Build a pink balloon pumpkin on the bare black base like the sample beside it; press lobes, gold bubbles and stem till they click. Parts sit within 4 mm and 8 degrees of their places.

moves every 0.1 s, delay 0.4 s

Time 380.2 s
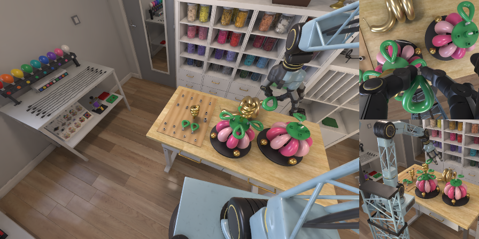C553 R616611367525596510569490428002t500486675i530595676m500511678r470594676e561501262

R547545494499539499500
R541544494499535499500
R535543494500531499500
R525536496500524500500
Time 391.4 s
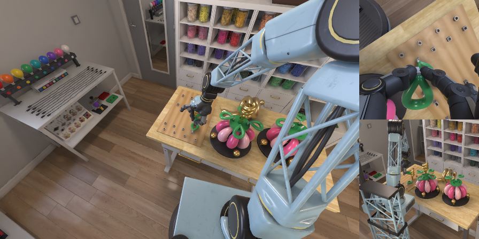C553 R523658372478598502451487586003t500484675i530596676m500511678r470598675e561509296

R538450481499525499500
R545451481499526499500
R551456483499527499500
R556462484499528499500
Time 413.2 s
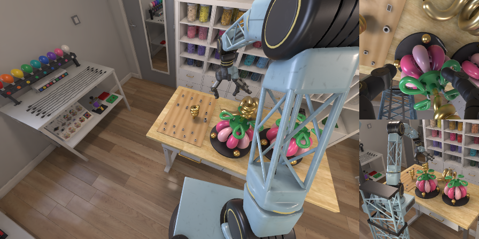C553 R565639405520597483598480500079t500448676i530624657m500550678r470623659e552517312

R456542513496513502500
R465541510497511502500
R478534506498508501500
R489524503499504501500
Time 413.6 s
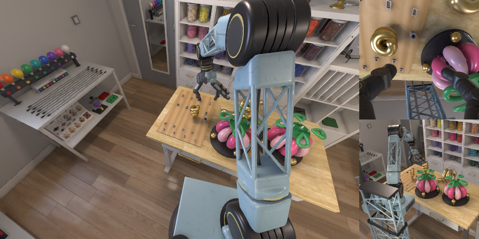C553 R541654411515595473596479482079t500448676i530624657m500550678r470623659e542529327

R497512501
R500504500
hold
R500500500
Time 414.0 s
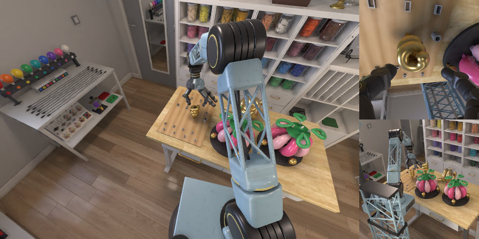C553 R527670414510593466593479469079t500448676i530624657m500550678r470623659e534543341

hold
R501503500
R500508499501501500500
R500515499
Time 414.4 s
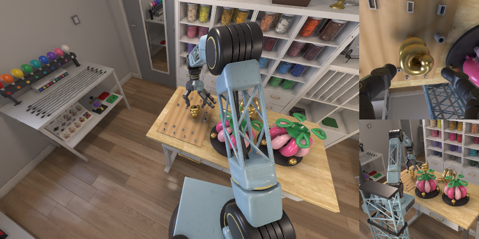C553 R527671415509594466593480469079t500448676i530624657m500550678r470623659e534543342

R499519499501501501500r500502498
R500519499t500504500m500496500
R500516499500501500500t500507500m500493500
R500510499t500510500m500489500
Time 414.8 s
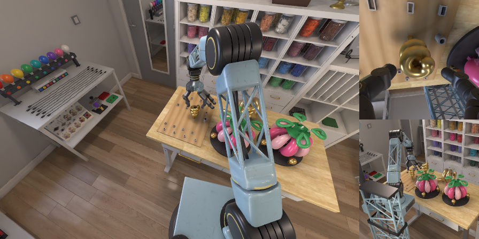C553 R527673414509594467593480468079t500448676i530624657m500550678r470623659e534544342

Rt500512500m500488500
Rt500512500m500488500
Rt500503499m500496499
Rt500508498i500496504m500487497r500500499
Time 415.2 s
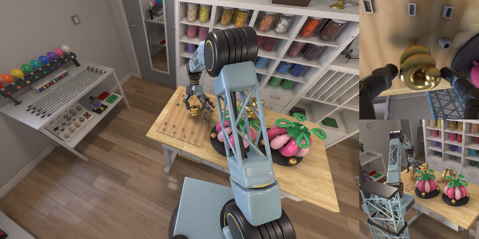C553 R526681414508594467592481467071t500452676i530624657m500546678r470622660e534547344

Rt500515496i500493506m500476493r500497503
Rt500519495i500493506m500471491r500493505
Ri500492506r500493506
Rt500521495i500492506m500471491r500493505
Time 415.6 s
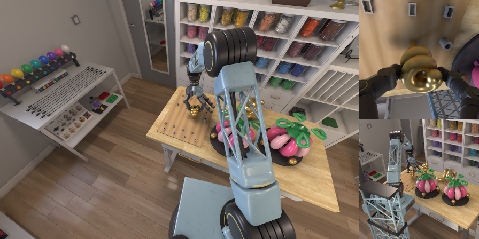C553 R526681414508594467592481467056t500459676i530624657m500538678r470622660e533547345

Rt500521495i500492506r500492505
Ri500492505r500492505
R501496500i500492505r500492505
R500492500t500519495i500493504m500472491r500492505e504496497
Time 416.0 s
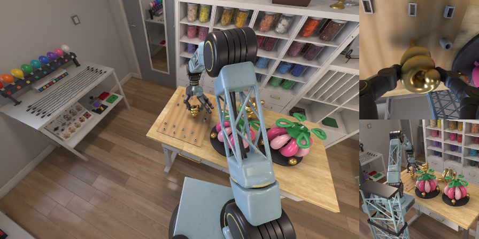C553 R526681414508594467592481467049t500461675i530616664m500533677r470614666e533547345

R500486500i500492504
R502482500
R507475499i500494503
R515468496i500494503m500470490
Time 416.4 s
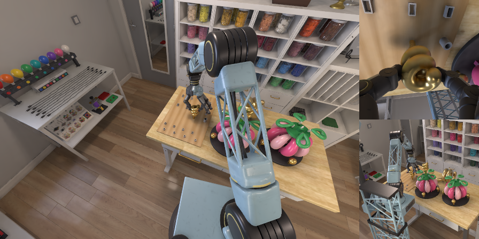C553 R526681414508594467592481467046t500463675i530606671m500533677r470605672e534547344

R525459493
R534452491
R539449489
R542449488
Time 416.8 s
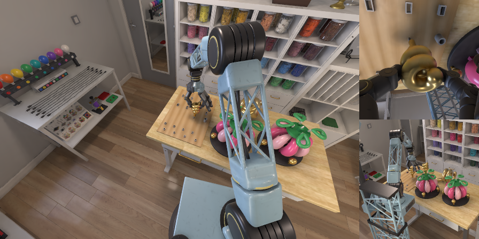C553 R530670413508594467592481467048t500463675i530598675m500534678r470600675e537541340

R545451488
R547454487
R550458486
R552461485
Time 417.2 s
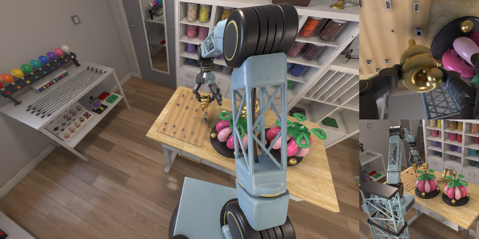C553 R545650410508594468592481467049t500463675i530595676m500535678r470600675e544530330

R555466483
R557470481
R557473479
R557475476
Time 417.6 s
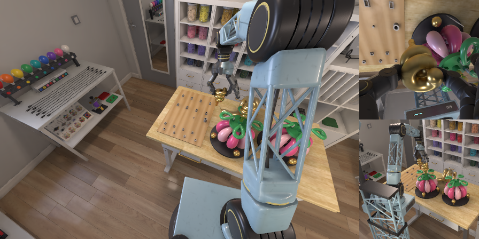C553 R562633405508594468592481467049t500463675i530595676m500535678r470600675e550523322

R558481473
R559487471
R560493471499499499500
R559496470
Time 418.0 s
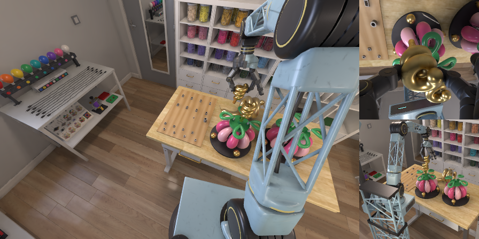C553 R589620395508594468592481467049t500463675i530595676m500535678r470600675e559516311

R559499470
R559500470
R560502469e520499493
R560503469
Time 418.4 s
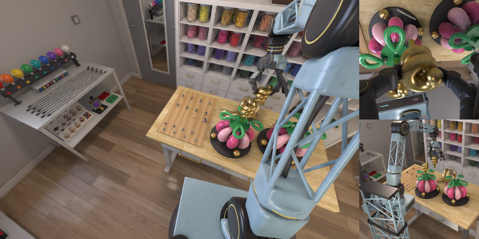C553 R611616385508594467593481468049t500463675i530595676m500535678r470600675e564514306

R560504470
R559504471
R554505473
R547506475
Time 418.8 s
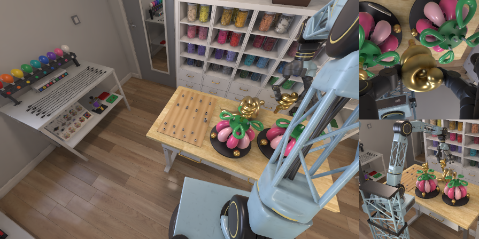C553 R635617372508594467593481468049t500463675i530595676m500535678r470600675e572513302

R534507482
R522507489
R511505495
hold
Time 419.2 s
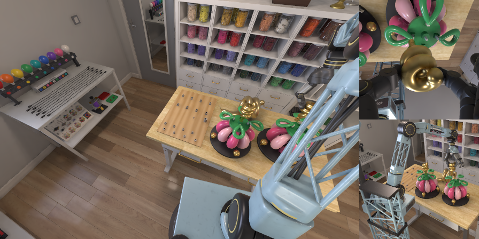C553 R659619361508594467593481468049t500463675i530595676m500535678r470600675e580514302

hold
hold
hold
hold
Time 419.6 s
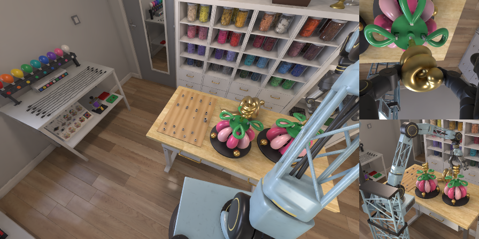C553 R668621356508594467593480468049t500463675i530595676m500535678r470600675e584516303

hold
R500502500500501500500
R500504500499502499500
R500506500
R499506500500500500500
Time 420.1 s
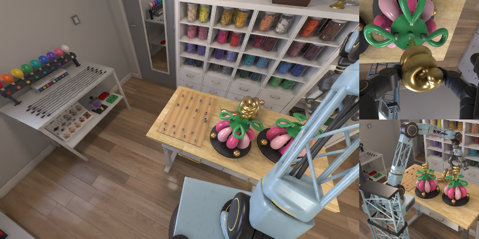C553 R668621356509594467593480468049t500463675i530595676m500535678r470600675e584516303

R500505500
R500504499
R500505500
R500505500
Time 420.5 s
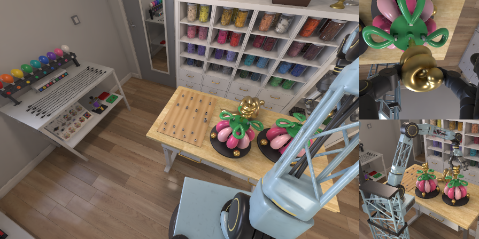C553 R667623356509594466592479466049t500463675i530595676m500535678r470600675e584516304

R500505500
R500505500
R499505500
R500504500
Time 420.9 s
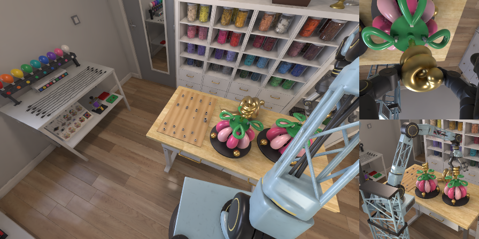C553 R668625356509594466592480467049t500463675i530595676m500535678r470600675e585517305

R500502500
hold
hold
R500503500
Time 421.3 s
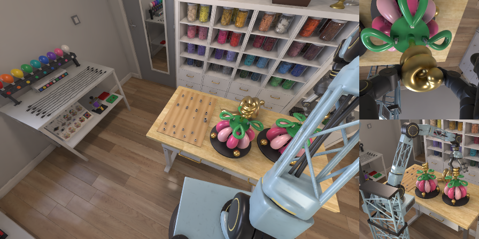C553 R667627356509594466592480467049t500463675i530595676m500535678r470600675e585517305

R500506500
R500508500
R500511500
R500514500
R500516500
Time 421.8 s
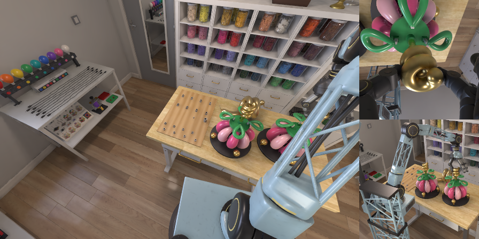C553 R667628356509594466592480467049t500463675i530595676m500535678r470600675e585517306

R500515500
R500515499
hold
hold
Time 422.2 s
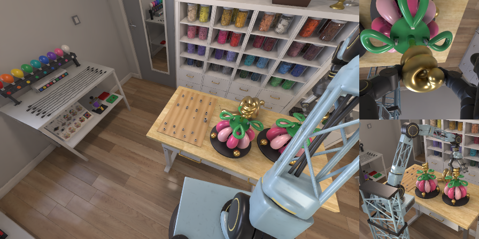C553 R668628357509594467592479467049t500464675i530595676m500537677r470600675e585517306

R500511500
R500507500t500513497m500474494
R500505500t500505499m500491499
R500503500t500500499m500500501
R500502500t500499500
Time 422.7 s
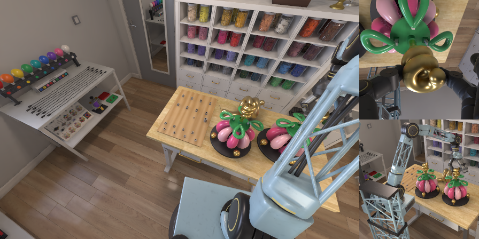C553 R668629357509594467592479467049t500465674i530595676m500538677r470600675e585517307

R500501500m500499500
R500500499t500499500m500499499
Rt500498500m500500499
Rt500493501i500505497m500504500r500504497
Rt500486501i500517491m500509500r500514491
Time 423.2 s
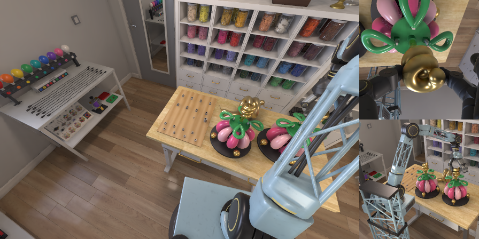C553 R667628357509594466592479467053t500464674i530595676m500540678r470600675e585517306

Rt500481501i500520488m500514500r500519487
Ri500516490m500512501
Rt500491501i500513490m500506501r500512490
Ri500511492r500508494
hold
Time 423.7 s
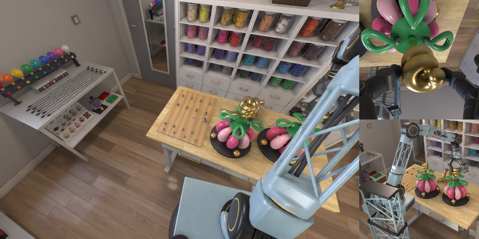C553 R667628357509594466592480467067t500455675i530605672m500546677r470607670e585517306

Ri500505496r500503498
Rr500501499
hold
hold
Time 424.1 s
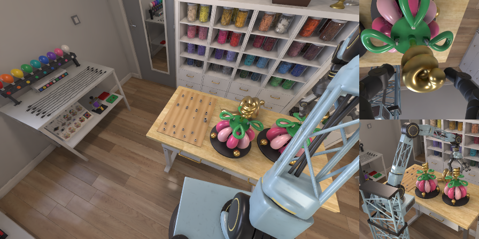C553 R667628357509594466592480467088t500443676i530621660m500554678r470623658e585517306

R500494500r500502498
R500486500
R500476500r500504496
R499469499
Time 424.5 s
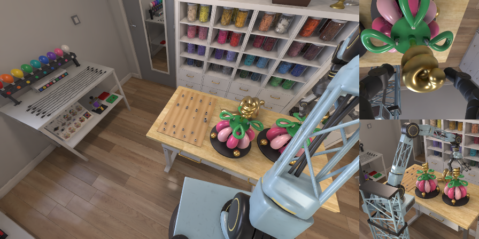C553 R667628357509594466592480467088t500443676i530625657m500554678r470623659e585517306

R497463496501500500500
R492460491502501501500
R482461480505501501500
R473465471508501502500
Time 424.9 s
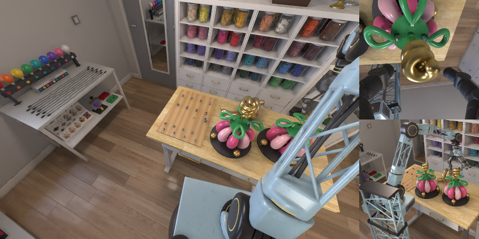C553 R667621357509594467592480467088t500443676i530625657m500554678r470622659e584516304

R465474464508501502500
R462484462507501502500
R462492464505501502500
R463496465504501502500
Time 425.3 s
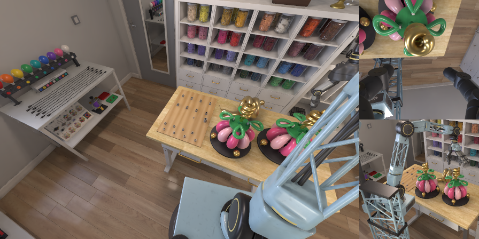C553 R662606351508596472592482465088t500443676i530625657m500554678r470622659e579511294

R469499471
R478500480501500501500
R488500490
hold
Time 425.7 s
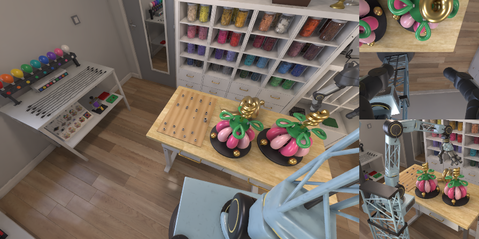C553 R647599336506598481592488462088t500443676i530625657m500554678r470622659e568503270

R499501499
hold
hold
hold
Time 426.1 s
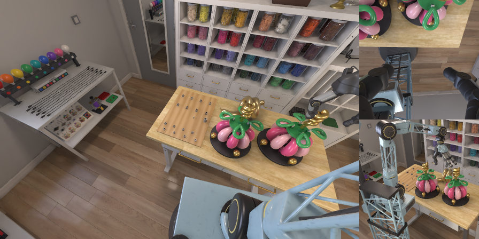C553 R639599329505598483592489462088t500443676i530625657m500554678r470622659e563501256

hold
hold
hold
hold
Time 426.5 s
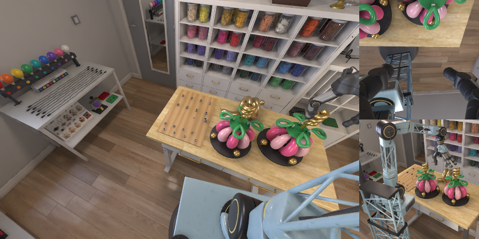C553 R639599329505598483592489462088t500443676i530625657m500554678r470622659e563501256

hold
hold
hold
hold
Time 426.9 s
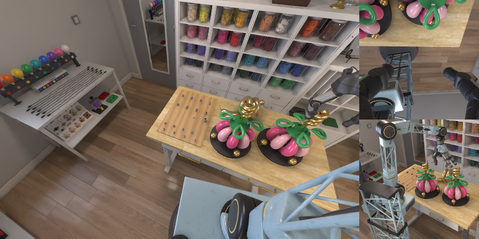C553 R639599329504598483592489462088t500443676i530625657m500554678r470622659e563501256

hold
hold
hold
hold
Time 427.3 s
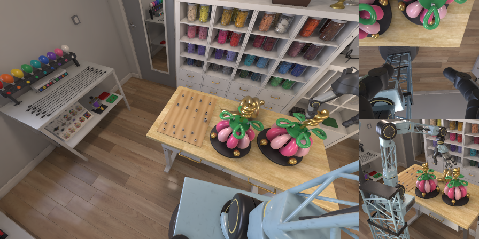C553 R639599329504598483592489462088t500443676i530625657m500554678r470622659e563501256

done
